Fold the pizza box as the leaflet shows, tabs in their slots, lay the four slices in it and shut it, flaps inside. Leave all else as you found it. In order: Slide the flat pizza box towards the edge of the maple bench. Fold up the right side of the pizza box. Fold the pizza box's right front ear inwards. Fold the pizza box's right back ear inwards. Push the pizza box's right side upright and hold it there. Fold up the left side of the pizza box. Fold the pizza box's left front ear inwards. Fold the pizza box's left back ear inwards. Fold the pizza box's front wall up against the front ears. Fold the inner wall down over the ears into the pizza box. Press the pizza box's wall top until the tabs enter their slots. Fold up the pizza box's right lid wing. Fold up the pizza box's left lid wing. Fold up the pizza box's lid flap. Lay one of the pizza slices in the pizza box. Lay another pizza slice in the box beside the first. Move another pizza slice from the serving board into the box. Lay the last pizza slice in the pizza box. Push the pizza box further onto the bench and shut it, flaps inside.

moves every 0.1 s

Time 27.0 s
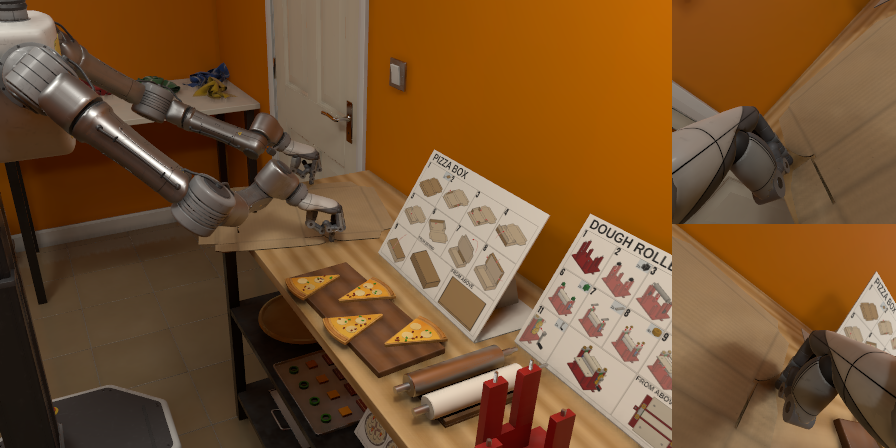C527 R492698634519598494597483517000t523548587i519551634m506547580r489543571e427636550 L475699733515598511403517484000t523452587i519448634m507453580r489457571e357632725

R494502503 L484501491500497500500
R493501504500499501500i499501500 L478501494500495501500
R494500503500497501500i499502501 L475501495500493501500e482510505
R495500502500495500500i499503501 L475501495500493500500e482510504
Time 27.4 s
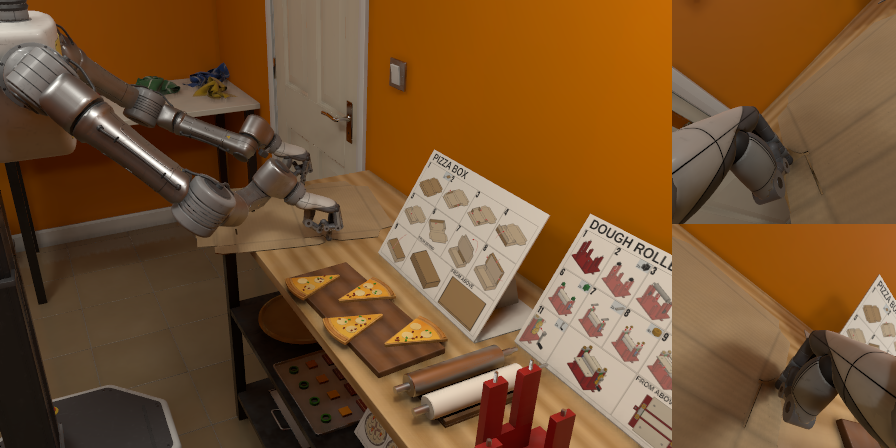C527 R491698635518598494597483520000t523548587i519552634m506547580r489543571e427637550 L467699731514598512404517476000t523452587i519448635m507453580r489457571e349636727

R498500501500493500500 L475501494500493500500
R499501502500492500500 L476501494500492501500
R500501502500492500500 L476501493500492501500
R500501501501492500500i499500500 L477501493500493501500
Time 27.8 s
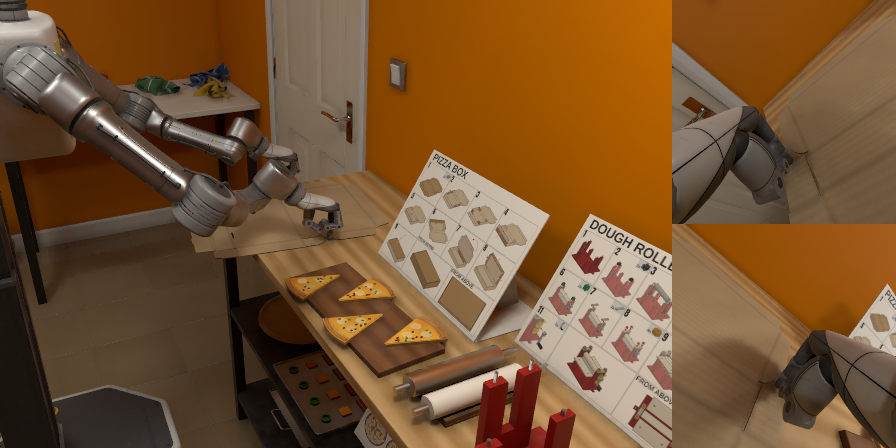C527 R491698636519598496594483530000t523548587i518553635m506547580r489543571e428635548 L457699729513598513407517466000t523452587i519448635m507453580r489457571e341641728

R501501501501492501500 L478501493500493500500
R501501501500492501500 L480501493500494500500
R500501502500492500500 L484501494500495501500
R500501501500492500500i500501500 L488501495500496501500
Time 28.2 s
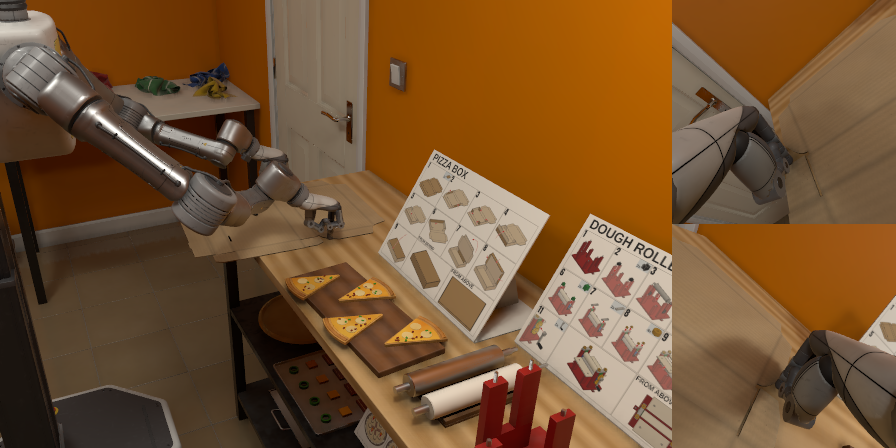C527 R491698637519598498590483541000t523548587i519552634m506547580r489543571e429634546 L450699726512598514410517459000t523452587i519448635m507453580r489457571e335645727

Li499500500
L497501498
R499501500i499500500 L498501499
Ri500499500
R499499500i500501500 L498499499
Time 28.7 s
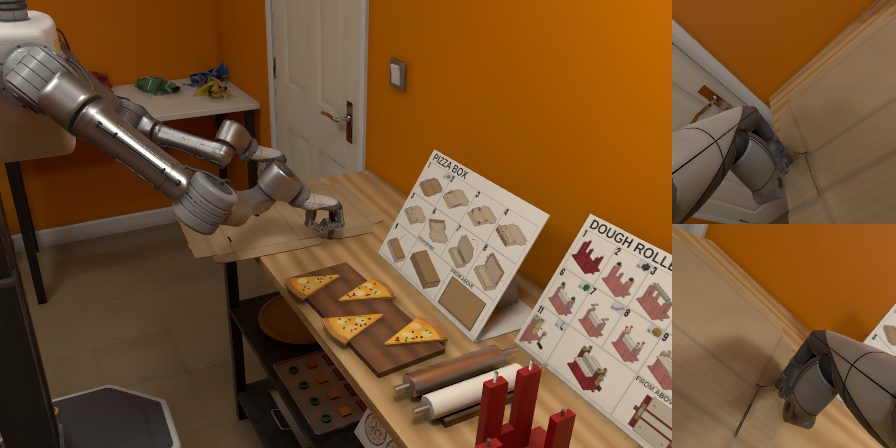C527 R492698637519598499589483543000t523548587i519551634m506547580r489543571e429633545 L449699726512598514411517458000t523452587i518447635m507453580r489457571e334645727

R497488500501500500500i500499500e505492497 L499488499i500501499e503493505
R494476499502501500500i499500500 L499477498e503490509
R485474494505505501500i500501500 L495473488499502498500
R474482489509509503500 L490479475498504497500i500502500
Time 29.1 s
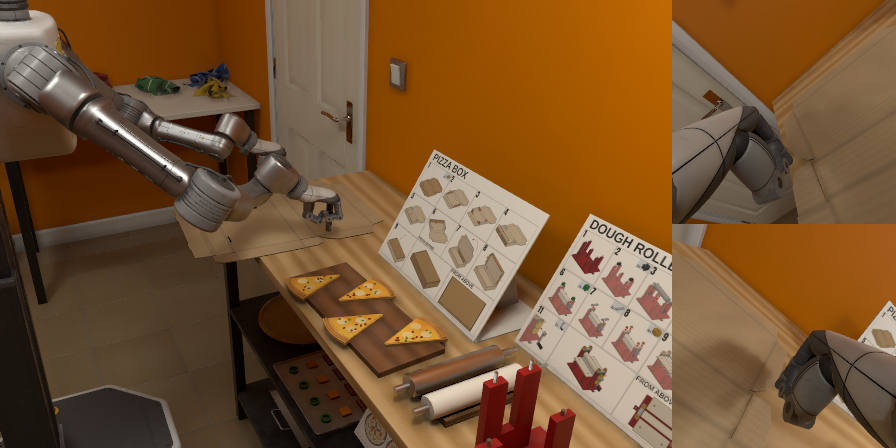C527 R489691637518598502590482540000t523548587i519551634m506547580r489543571e430630541 L449692724512598514411517458000t523452587i519449634m507453580r489457571e333643729

R468490486512512504500 L485488464497506495500
R467495486513513504500i500502501 L483497457496507494500
R467498487512513504500i500502501e478518482 L482502454495508494500i500499501
R467498487512513503500e477517483 L482503453495508494500
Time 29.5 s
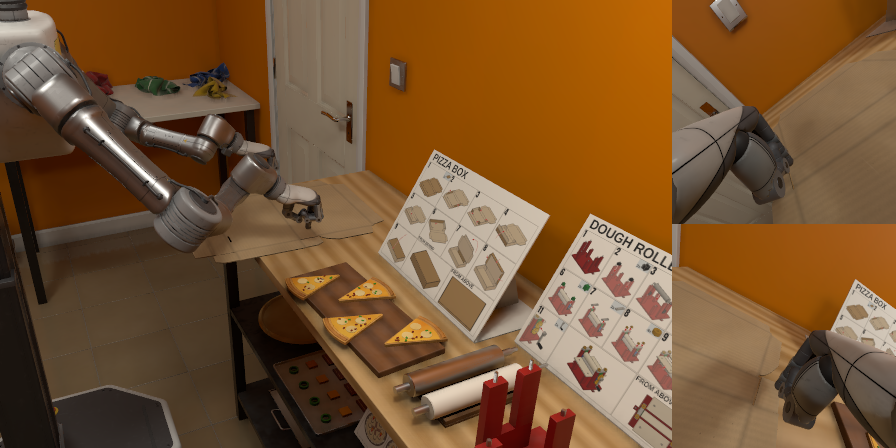C527 R476688631514598516596482521000t522548587i519551634m506547580r489543571e422637532 L443689707521597507409522466000t523452587i519450634m507453580r489457571e326648727

R467498487512513503500e475518483 L482503454495508494500
R466498486513513504500e472519484 L482502453495508494500
R465498487513513504500e471519485 L482502453494508494500
R466498487513513504500e469519487 L482501454494508493500
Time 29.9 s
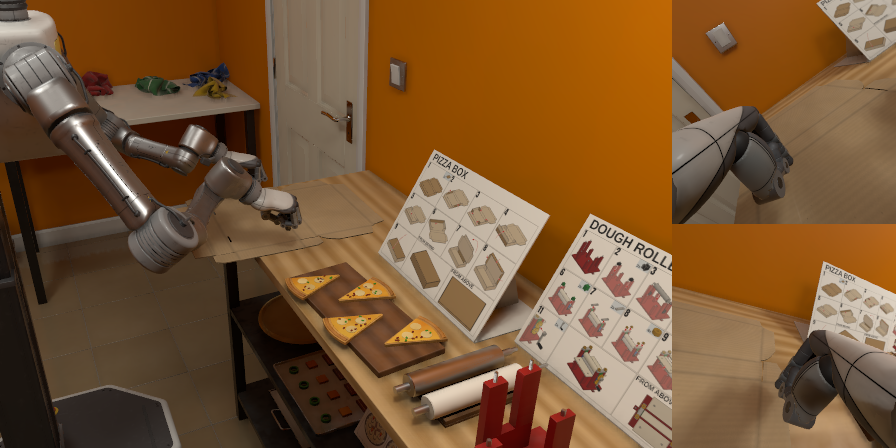C527 R462687627514594531599486500000t523548587i519552635m506547580r489543571e411644524 L436690687530595497407528475000t523452587i519450634m507453580r489457571e318654721

R466499487512513504500e467519488 L482502455495508493500
R466499487512513504500e465518489 L483502457495507494500
R465499487513513503500e464517489 L489502473497504496500
R467500486513513503500e463516489 L495500489
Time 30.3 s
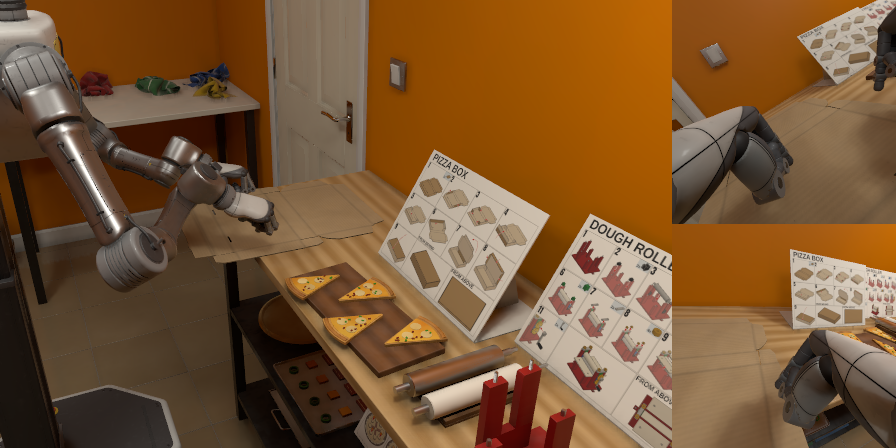C527 R449686621516588545598493479000t523548587i519552635m506547580r489543571e396651518 L431691671537592489408535481000t523452587i519450634m507453580r489457571e312660714

R472507482511512503500e462511485 L499500499499501500500
R481516476509510503500e465505480
R495526470505506502500e474496475
R505531468e484491476
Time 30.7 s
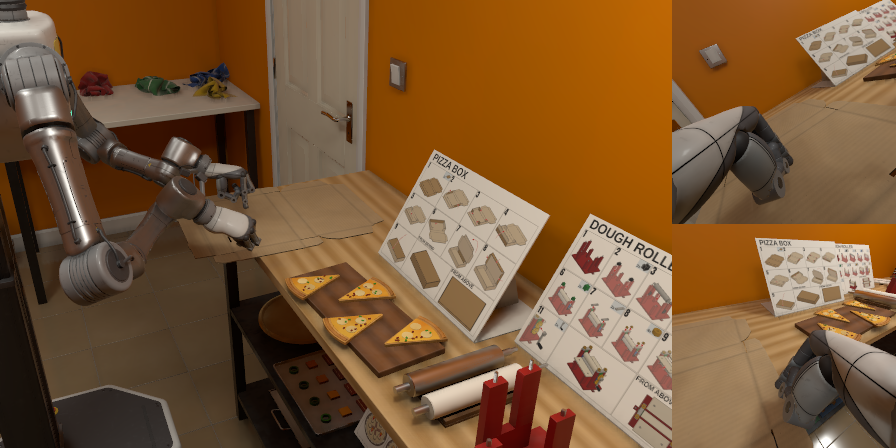C527 R441692612519582554594501466000t523548587i519552635m506547580r489543571e382654510 L430691670537592488408535482000t523452587i519450634m507453580r489457571e312660715

R507521478e493492485
Re498497494
L499499500
R498499501
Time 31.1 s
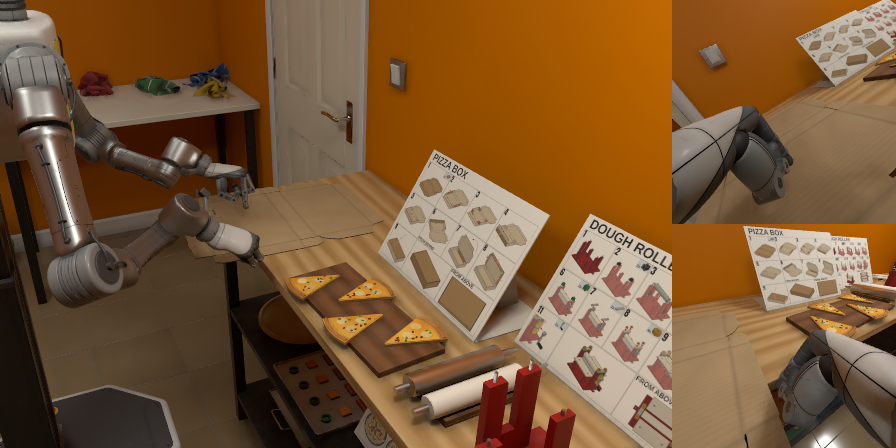C527 R444698607519582554594501465000t523548587i519552635m506547580r489543571e380652506 L431691670537592488408534482000t523452587i519450634m507453580r489457571e312660714

hold
hold
R499510499501500499500 L499513499
R499519501 L499525499501500500500e496506491
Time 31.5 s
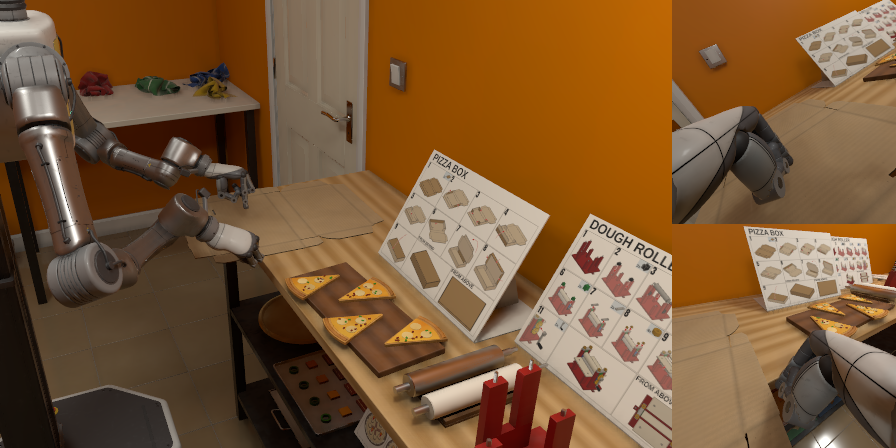C527 R443699607519582554594501465000t523548587i519552635m506547580r489543571e380652506 L431692670537592488408535482000t523452587i519450634m507453580r489457571e311660714

R495516509 L498525499e496506491
R492505516 L498515499e497503494
R494494514 L498507500e499502497
R497486508 Le500501498
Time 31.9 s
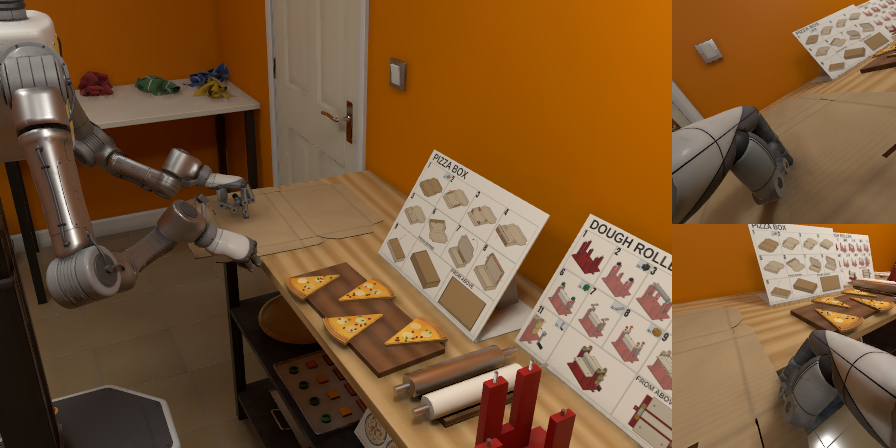C527 R441703611520582554594500465000t523548587i518555635m506547580r489543571e378655510 L430699670538592489408535482000t523452587i519449634m507453580r489457571e310661711

R498481506i500497499 Li499498500
R498480508i500495499 L500506500
R496481511500499500500e508501505
R495483513i501494498e508502508 Li500499501
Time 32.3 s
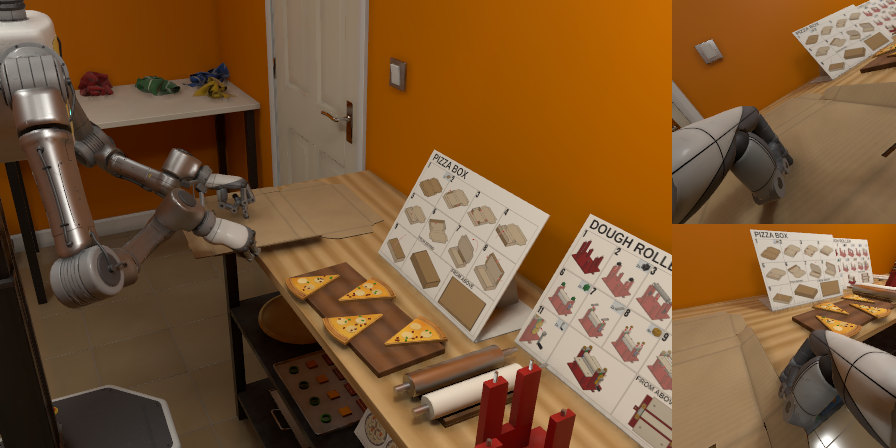C527 R441696613520582554594501465000t523548587i518556636m506547580r489543571e380655511 L431699670538592489408535482000t523452587i519449634m507453580r489457571e310662711

R494486516i501493498e506504511
R493489518i501493498e504507514 Li499497501
R492492519i501494498e502508516 Li500498501
R492496519i501493498e501509517 Li500499500
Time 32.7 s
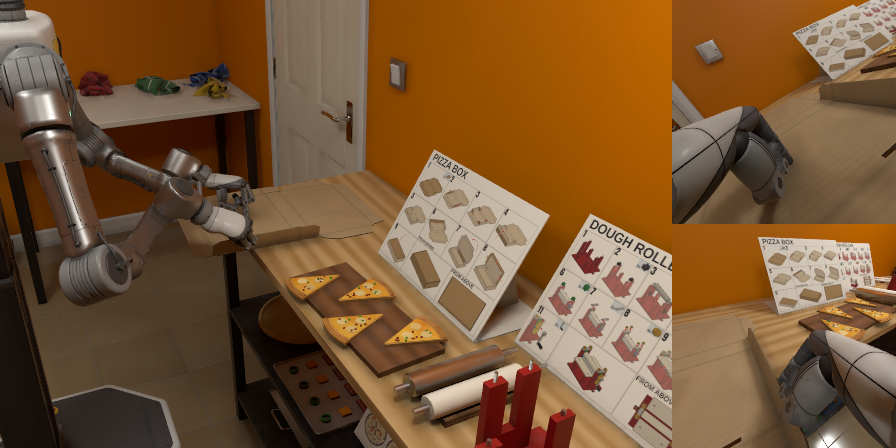C527 R438692619520582554594500466000t523548587i518553635m506547580r489543571e381657516 L430698670538592489408535482000t523452586i519448634m507453580r489457571e310662711

R492500519e500508517 Li500498500
R492504519i501493498e499508516 Li500499500
R492508518e498508515
R493510515e498507513
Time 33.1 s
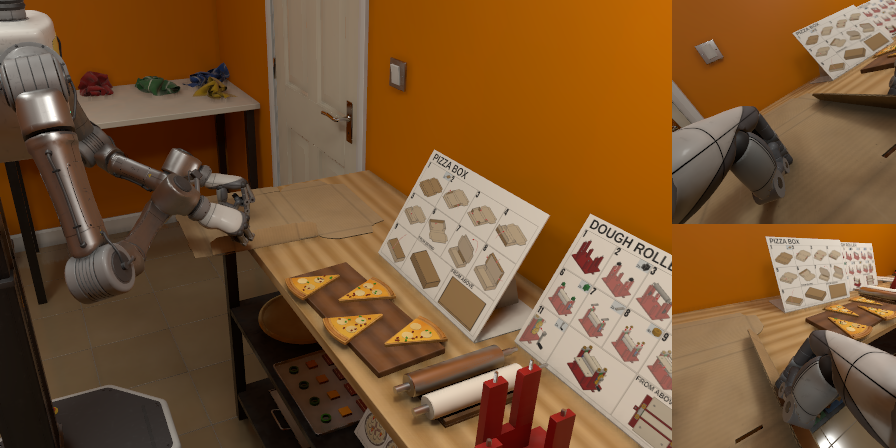C527 R436693625520582554594500466000t523548587i519552635m506547580r489543571e381661522 L430698670538592489408536482000t523452586i519448634m507453580r489457571e310661711

R495506510 Li499495502
hold
Ri501494498 Li499497501
Ri501493498 Li500501500
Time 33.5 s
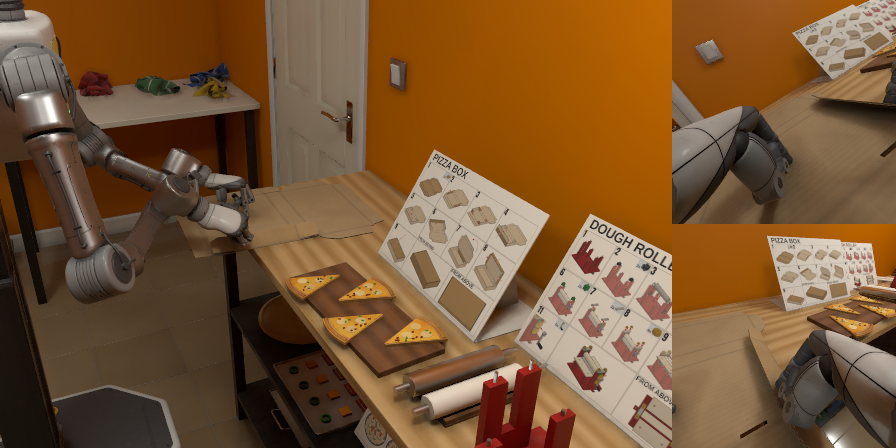C527 R435694627520582554594500465000t523548587i518553635m506547580r489543571e380661524 L430698670538592489408535482000t523452586i518447635m507453580r489457571e310661711

Ri501494498
Ri501493497 Li500502499
Ri501492497
hold
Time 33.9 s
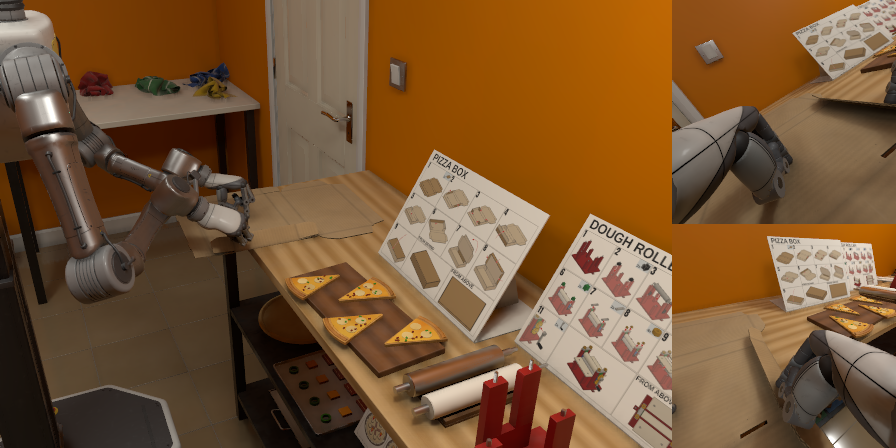C527 R435694627520582554594500465000t523548587i518554635m506547580r489543571e380661524 L430698670538592489408536482000t523452586i518448634m507453580r489457571e310661711

hold
Ri502491497 Li500503499
hold
Ri502490496
hold
Ri501490496
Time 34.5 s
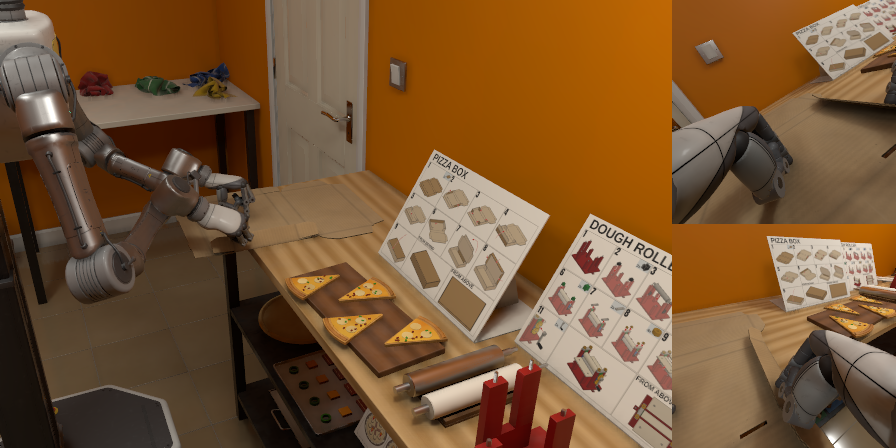C527 R435694627520582554594500465000t523548587i518553635m506547580r489543571e380661524 L431698670538592489408536482000t523452586i519448634m507453580r489457571e310661711

hold
R497502505i502489496 Li500503499
R499491501 Li501504499
R500479496i502488495 Li501505498
R498475488496497498500e509491488 Li501504498
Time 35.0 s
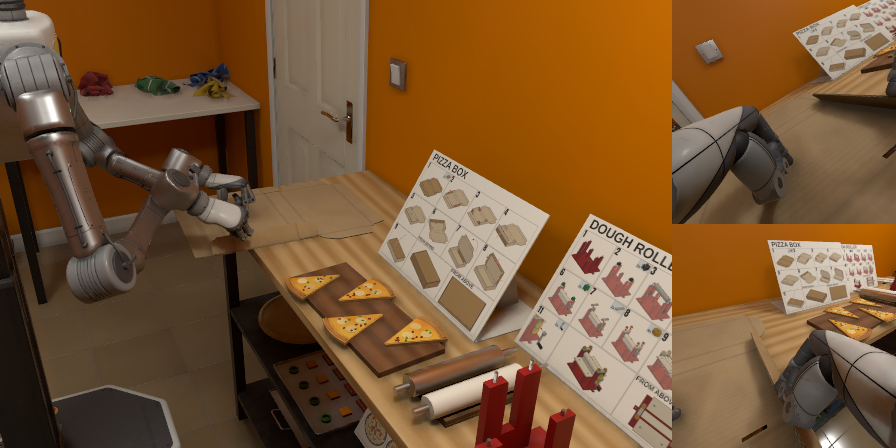C527 R435688626520582554594500466000t522548587i520545632m506547580r489543571e381661523 L431698670538592489408536482000t523452586i519449634m507453580r489457571e310662711

R492478482492494496500i501494497 Li500503498
R487486480488492494500i500501501 Li501506498
R483493480486491493500i499505503 Li501506498
R482496480485490493500i499505502e505489483
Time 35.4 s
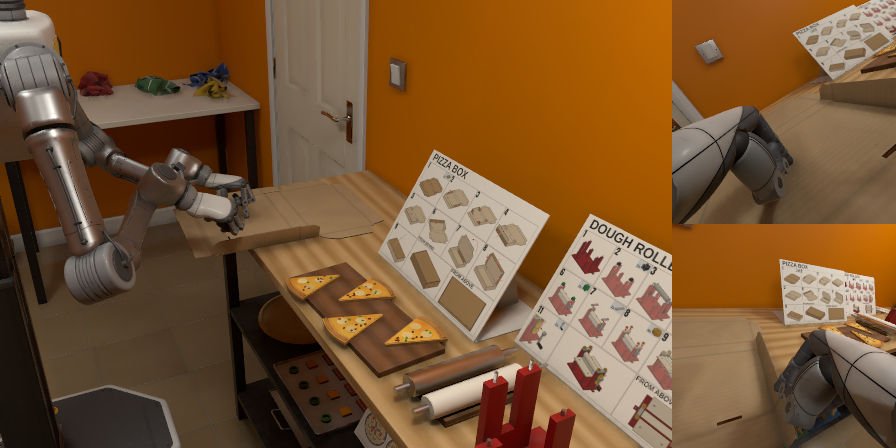C527 R429684617522588541597486479000t522547587i519548633m506547580r489543571e383657516 L431699670538592489408536482000t523452586i519449634m507453580r489457571e310661711

R482497480485490493500i499504502e505488483
R482497481485490493500i500502501e504489484
R482498482486491494500e502490486 Li501505498
R488499488491494496500i500502501
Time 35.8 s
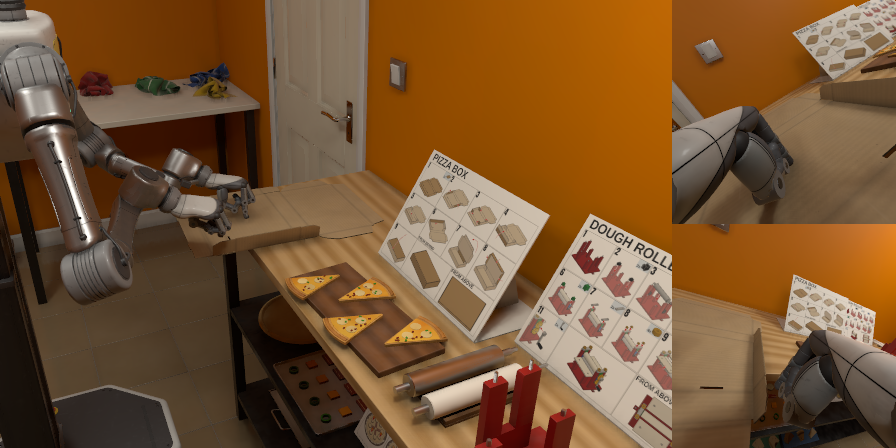C527 R423683608526593526596474496000t523548587i519550634m506547580r489543571e385652509 L431699670538592489408536482000t523452587i519450634m507453580r489457571e310662711

hold
hold
hold
Li500505498
R499499500
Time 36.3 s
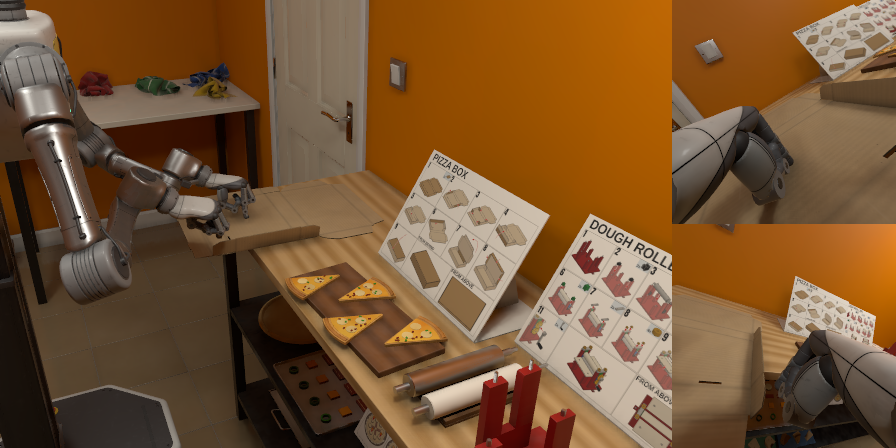C527 R422683608527593525596473497000t523548587i519551634m506547580r489543571e385651508 L431699670538592489408536482000t522452587i519450634m507453580r489457571e310661711

R499506500
R500520501
R498525505 Li500504498
R495520510e498508511
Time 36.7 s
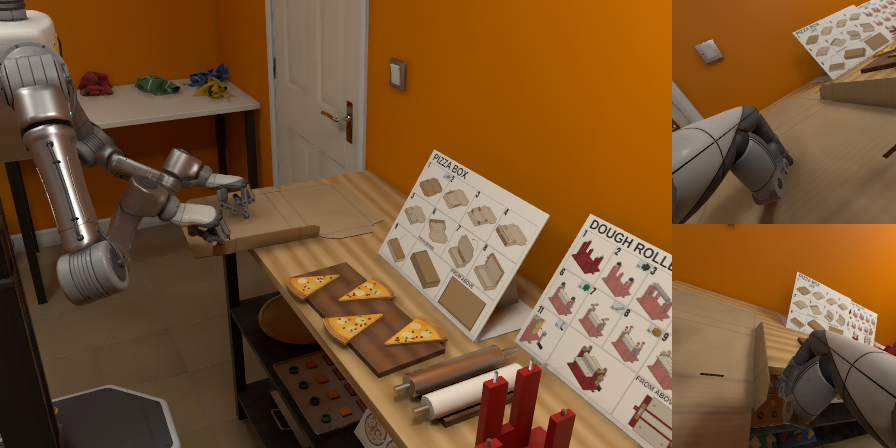C527 R422690608527593525596473497000t523548587i519551634m506547580r489543571e383653509 L431699670538592489408536482000t522452587i519450634m507453580r489457571e310661711

R493509515
R493501519
R496495521i499501500 Li500504499
R499494522
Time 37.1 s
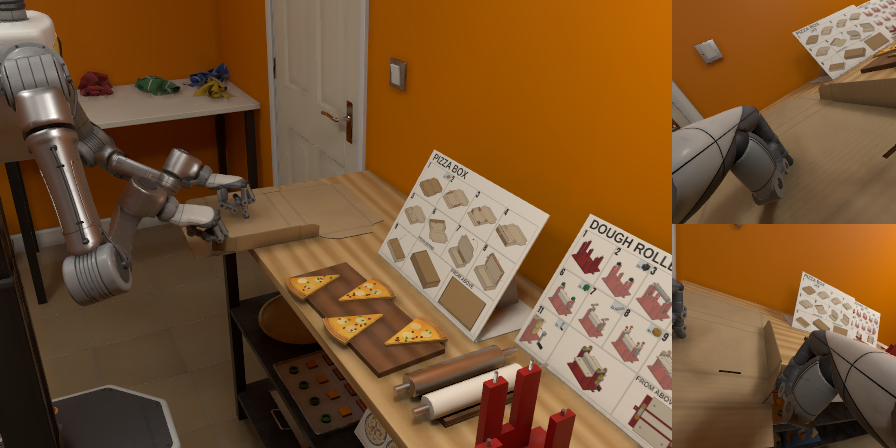C527 R420691616527593525596473497000t523548587i519551634m506547580r489543571e382657516 L431699670538592489408536482000t522452587i519450634m507453580r489457571e310662711

R503494521e508508523 Li500503499
R507495520i499503501e511506522 Li500502499
R512496518i499503501e512503520
R515497516e512501517
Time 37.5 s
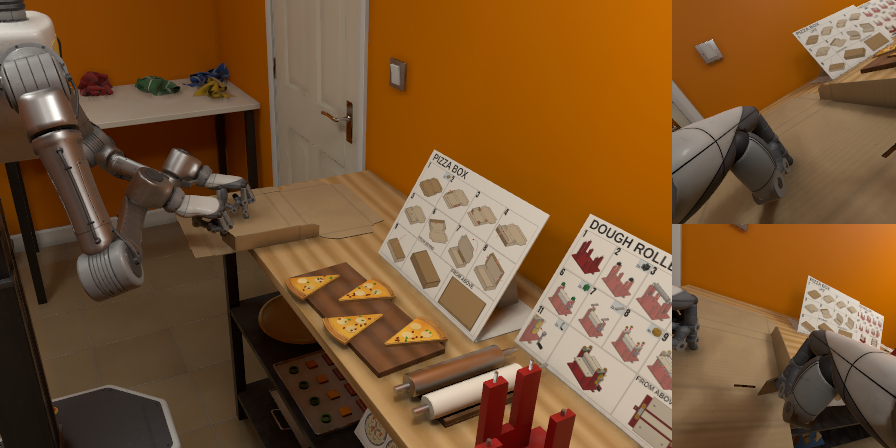C527 R423689624527593525596473497000t523548587i519551634m506547580r489543571e386660525 L431699670538592489408536482000t523452586i519450634m507453580r489457571e310662711

R518498512i499502501e512499513 Li500501500
R519499508e512498508
R521501503e512496504
R522502499i500501500e511494500
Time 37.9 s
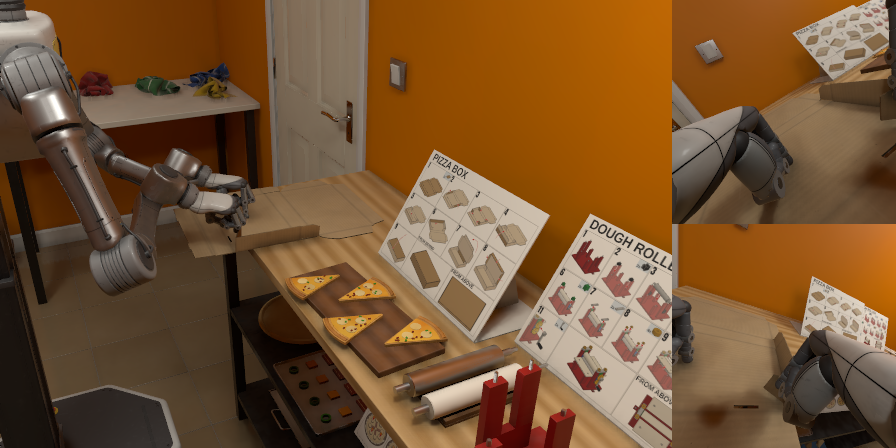C527 R431689628527593525596473497000t523548587i519552634m506547580r489543571e391659529 L430699670538592489408536482000t523452586i519449634m507453580r489457571e310662711

R521503496i499500500e510493496
R519503492e508492492
R515502491e506494492
Ri500501500e503497496
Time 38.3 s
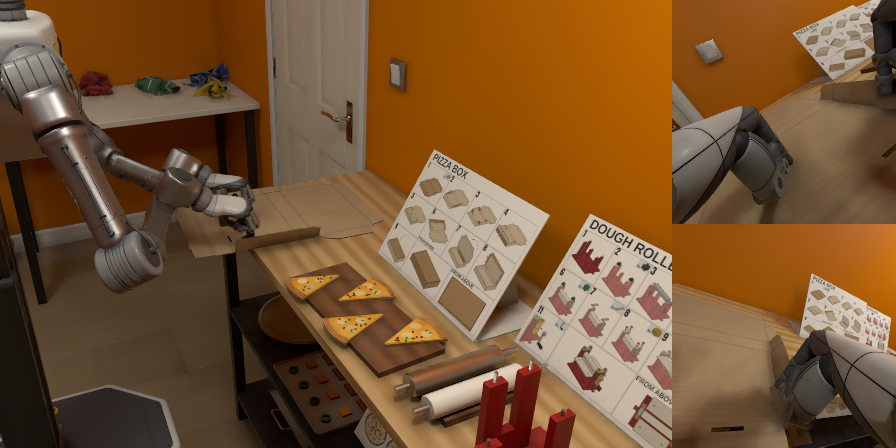C527 R439691626526593525596474497000t523548587i519551634m506547580r489543571e394656526 L431699670538592489408536482000t523452586i519449634m507453580r489457571e310662711

Li500501500
hold
R499493501i499504501
R498479502i499505502
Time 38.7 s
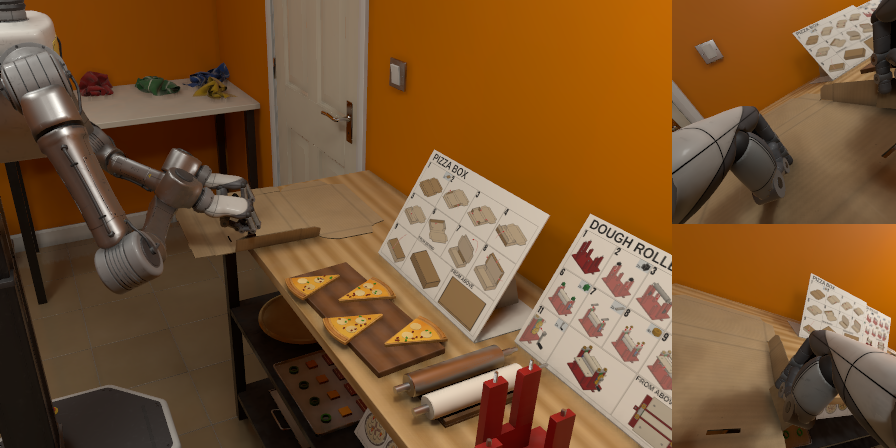C527 R439690625527593525596473497000t523548587i519552634m506547580r489543571e394656526 L430698670538592489408536482000t523452586i519448634m507453580r489457571e310662711

R509474505498499502500e516494509
R529481508495497504500i500498500e530487513
R547491510493496505500i501495499e538481515
R555496510492495506500e539478516
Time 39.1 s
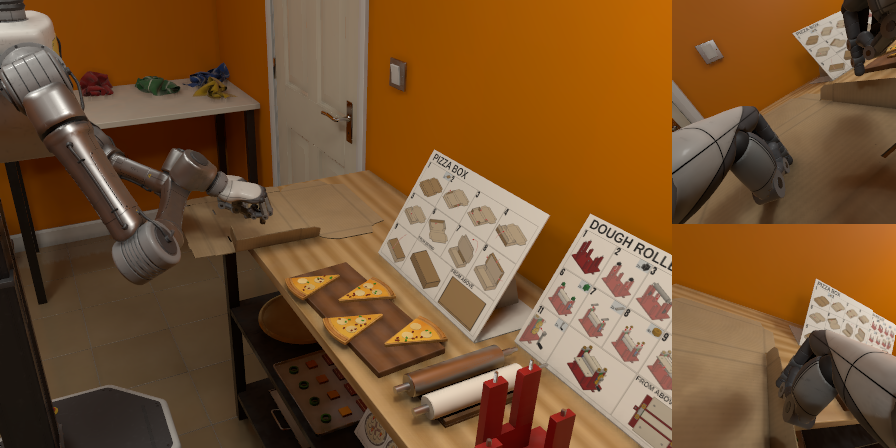C527 R449682628522595521597478501000t523548587i518554635m506547580r489543571e405652530 L430698670538592489408536482000t523452586i519448635m507453580r489457571e310662711

R556498510492495506500e538476517
R555498510492495506500e536476519
R555499509492495505500e534476521
R555501509492494505500e532476523 Li499500500
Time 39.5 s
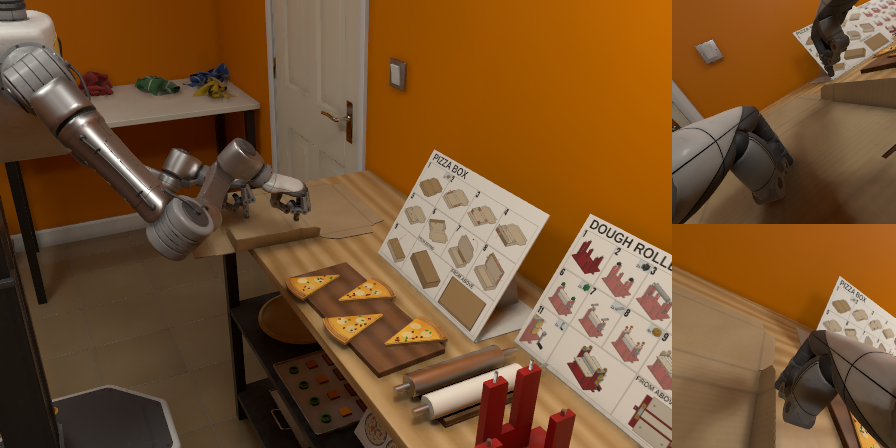C527 R472683632512599510599487511000t523548587i519550634m506547580r489543571e420642538 L431698670538592489408536482000t523452586i519449634m507453580r489457571e310662711

R545509508494496504500e522483521
R525521504497498502500
R506525505499498501500
R496519510501498500500
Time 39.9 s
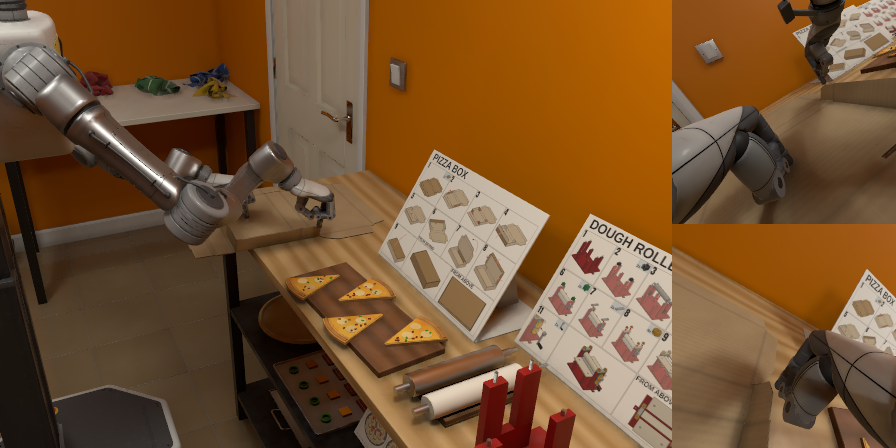C527 R485689635507600504598493516000t523548587i519550634m506547580r489543571e424639545 L431698670538592489408535482000t523452586i519449634m507453580r489457571e310662711

R492509515502497500500
R489501518503495500500
R487496518503494501500
R484495515503493501500i499502501
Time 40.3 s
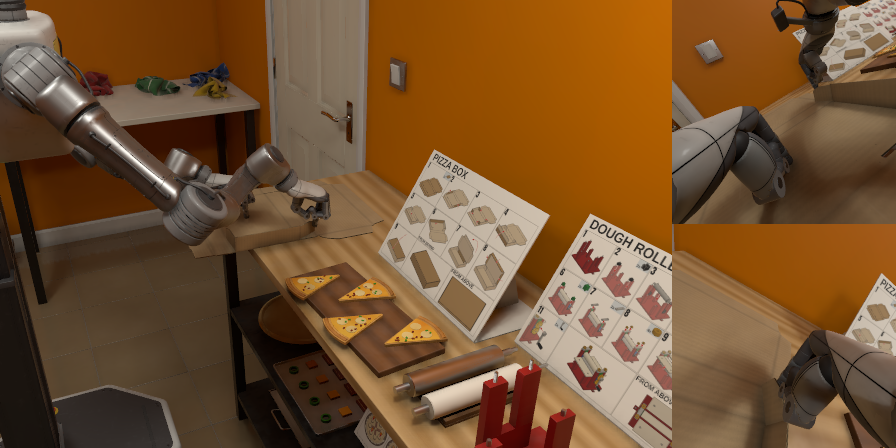C527 R481691642506600508597493522000t523548587i519551634m506547580r489543571e423640548 L430699670538592489408536482000t523452586i519449634m507453580r489457571e310662711

R481495511504493501500e499499495
R478495506504493501500
R478496501504493501500
R477498498503493502500
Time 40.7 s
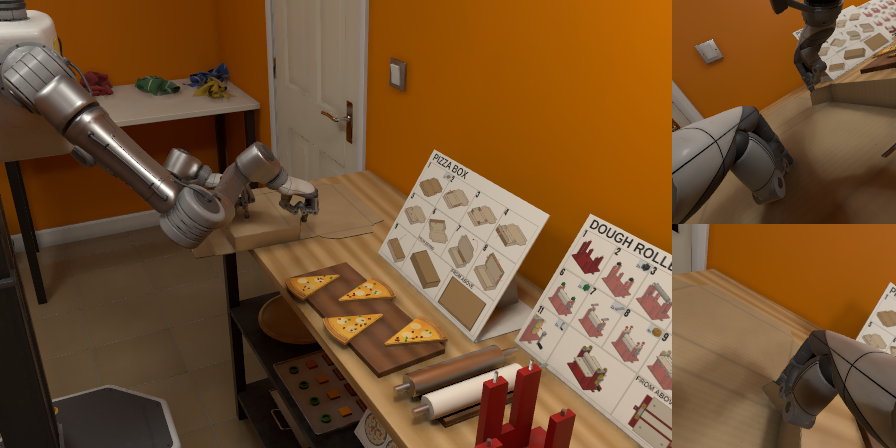C527 R472689645504599514595492531000t523548587i518554635m506547580r489543571e422641544 L430699670538592489408536482000t523452586i519449634m507453580r489457571e310661711

R478500493503493502500
R480501488504493501500
R483502484504493501500
R487503481504493501500i500498499
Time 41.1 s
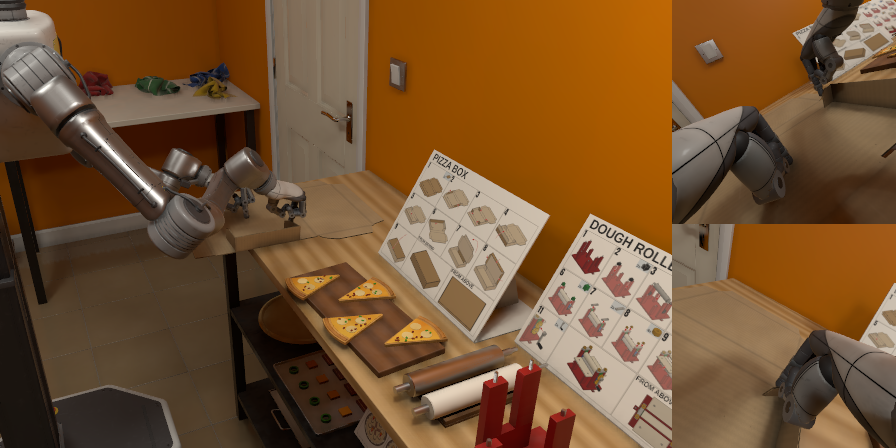C527 R464689641501598519591492540000t523548587i518554635m506547580r489543571e418641535 L430699670538592489408536482000t523452586i519448634m507453580r489457571e310661711

R491504479503493502500i500497499 Li499500500
R494505478503493502500i500499500e497489471
R497504482503494501500
Ri500497499
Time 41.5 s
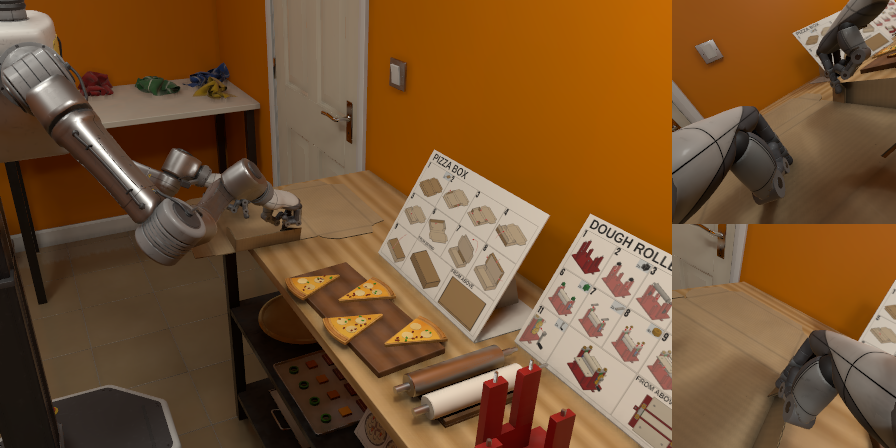C527 R461691633497597522587492548000t523548587i518553635m506547580r489543571e416638523 L430699670538592489408536482000t523452586i519448635m507453580r489457571e310662711

R500500498
hold
hold
hold
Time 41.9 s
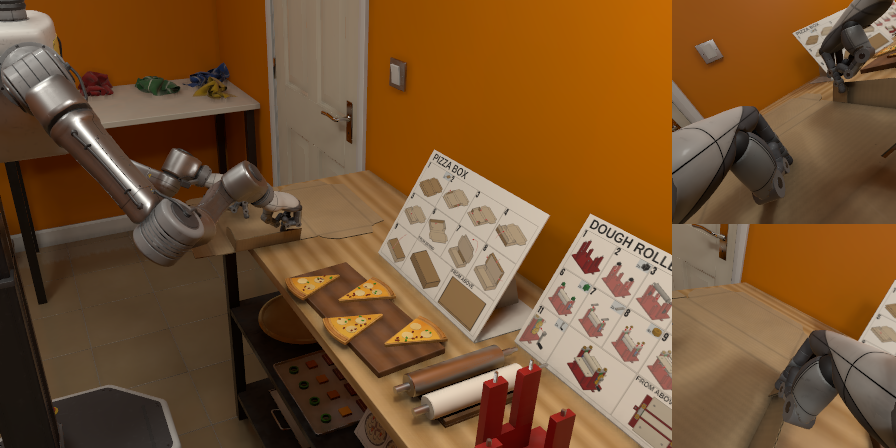C527 R461691632497597523587491549000t523548587i519550634m506547580r489543571e416638522 L430699670538592489408536482000t523452586i519448634m507453580r489457571e310662711

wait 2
Ri500501500
hold
R501500500
hold
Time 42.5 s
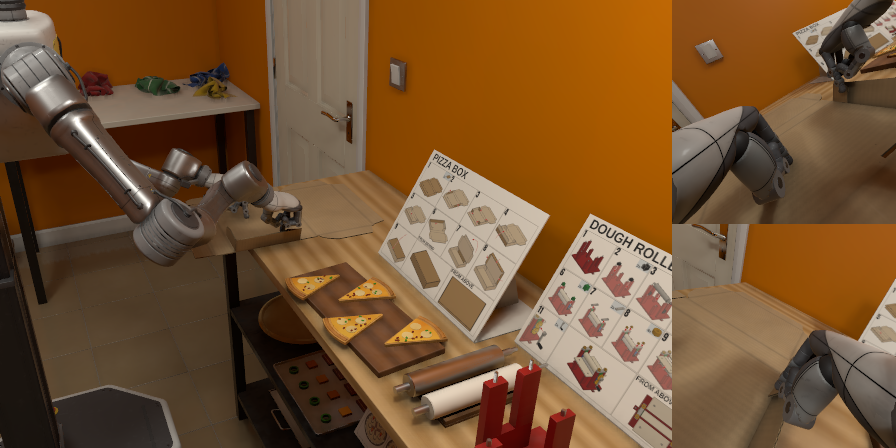C527 R461691632497597523587491549000t522547587i519549634m506547580r489543571e416638523 L430699670538592489408536482000t523452586i519448634m507453580r489457571e310662711

R500500500
hold
Ri499503501
R500498500
R500487502500498500500
R499476505499496500500i499504501
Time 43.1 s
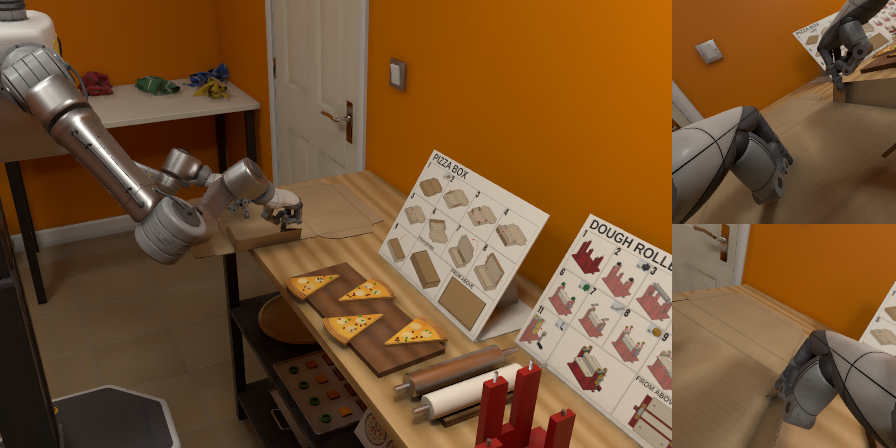C527 R461688633496597523586491550000t522548587i519550634m506547580r489543571e417637522 L430699670538592489408536482000t523452586i519448634m507453580r489457571e310662711

R497477504497491499500i499503501
R495485503495485499500i500502501
R493492502494482499500
R493494502494481499500i500499500
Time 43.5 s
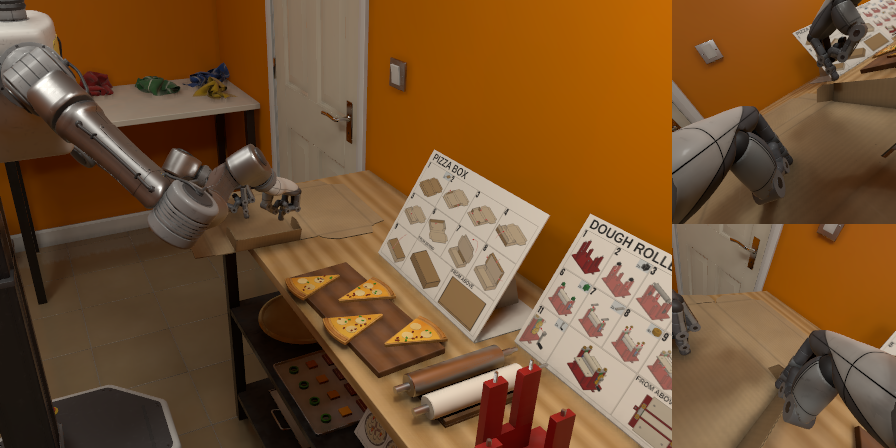C527 R460683634495599516576493565000t523548587i519552635m506547580r489543571e424628522 L430699670538592489408536482000t523452586i519448634m507453580r489457571e310662711

R493497501494481499500
R493497501494482499500i500499500
R493498501494482500500e519472505 Li499499500
R493498501494482500500
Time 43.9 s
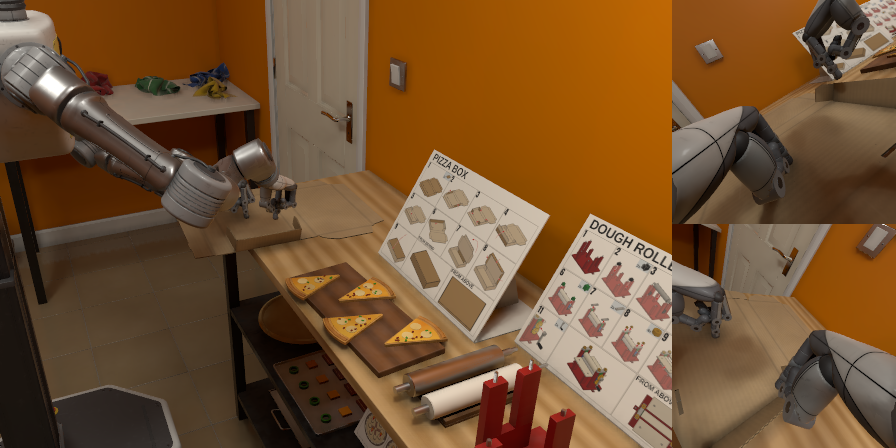C527 R456682633494600505553499585000t523548587i519551634m506547580r489543571e431618523 L430699670538592489408535482000t523452586i519449634m507453580r489457571e310662711

R494499501494482499500
R493499501495481499500 Li499497501
R493499501494481499500
R492500501494482500500
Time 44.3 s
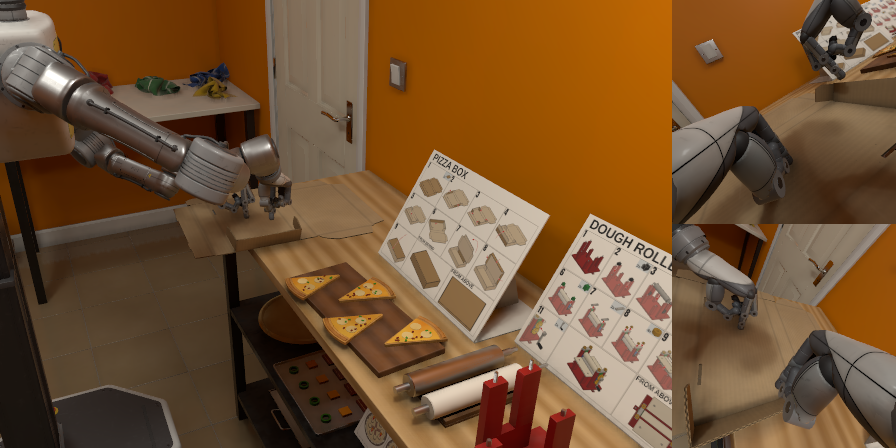C527 R454682633496600495528506596000t523548587i519551634m506547580r489543571e437608526 L430699670538592489408535482000t523452586i519448635m507453580r489457571e310662711

R492500501494482500500 Li499498500
R493500501494482499500
R493499501494482499500
R492499501494482499500 Li499496501
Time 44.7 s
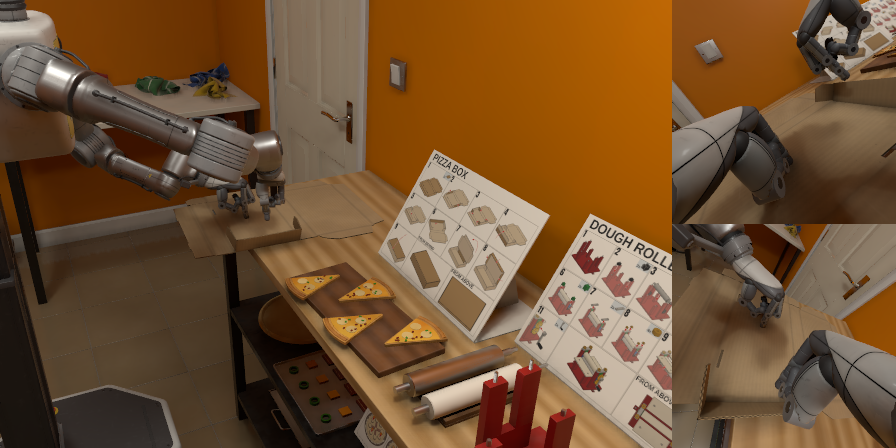C527 R451682633500599486503514599000t523548587i519551634m506547580r489543571e442601532 L431699670538592489408535482000t523452586i519449634m507453580r489457571e310662711

R491499500494482499500 Li499496501
R492499500494483499500e510482519
R495499501496489500500 Li499495501
R498499501 Li499494501
